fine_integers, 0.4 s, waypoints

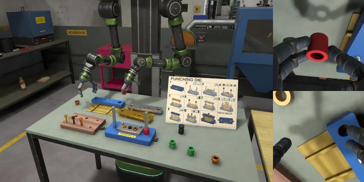R 393 -278 973, 0 0 -100, -86 50 0, 81, tips 0 -50 146, 12 48 147, -12 49 147. L 266 -60 960, -9 -44 -90, 99 -11 -4, 22, tips 0 20 144, 12 -20 146, -12 -19 146. Base. Camera 1504 453 1540, -87 -29 -40, -31 95 -2
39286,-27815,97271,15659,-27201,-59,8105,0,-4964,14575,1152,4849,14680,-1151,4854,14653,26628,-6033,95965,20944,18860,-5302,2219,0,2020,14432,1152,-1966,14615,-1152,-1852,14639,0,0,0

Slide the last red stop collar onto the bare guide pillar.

39324,-27840,97242,15656,-27195,-72,8173,0,-4936,14570,1151,4911,14665,-1152,4893,14651,43022,-2052,102956,19951,19784,-4879,769,0,843,14006,1152,-1091,14337,-1151,-932,14326,15,-11,0
